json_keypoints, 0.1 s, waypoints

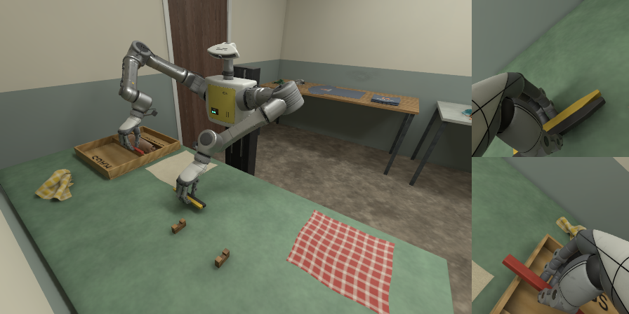R 670 -108 918, 0 0 -100, 100 6 0, 9, tips 16 35 135, 25 61 135, 7 60 135, -12 59 131. L 703 324 858, 0 0 -100, -100 6 0, 24, tips 16 -34 134, 25 -73 135, 6 -74 135, -12 -73 132. Base. Camera 1126 849 1410, -71 -51 -50, -60 80 3
{"right": {"points": [669.8, -107.7, 1037.6, 655.1, -108.8, 917.6, 684.2, -107.2, 917.6], "thumb": [15.9, 35.2, 135.1], "index": [25.0, 61.1, 135.1], "middle": [6.7, 59.8, 135.1], "ring": [-11.7, 58.8, 130.7]}, "left": {"points": [703.5, 323.7, 978.3, 681.2, 325.0, 858.4, 724.8, 322.3, 858.3], "thumb": [15.8, -33.7, 133.6], "index": [25.0, -73.0, 135.4], "middle": [6.4, -74.1, 135.4], "ring": [-11.6, -72.7, 132.1]}, "base": [0.0, 0.0, 0.000]}

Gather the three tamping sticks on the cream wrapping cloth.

{"right": {"points": [670.9, -107.9, 1038.1, 660.3, -108.6, 918.1, 680.3, -107.5, 918.0], "thumb": [12.9, 53.1, 129.4], "index": [23.5, 53.3, 132.4], "middle": [5.8, 52.7, 131.7], "ring": [-11.7, 57.2, 130.0]}, "left": {"points": [704.2, 323.6, 977.8, 689.0, 324.8, 857.9, 718.4, 322.8, 857.8], "thumb": [16.9, -47.8, 129.5], "index": [24.0, -63.3, 133.5], "middle": [6.3, -72.9, 135.3], "ring": [-11.6, -69.2, 131.4]}, "base": [-6.4, 7.3, -0.002]}
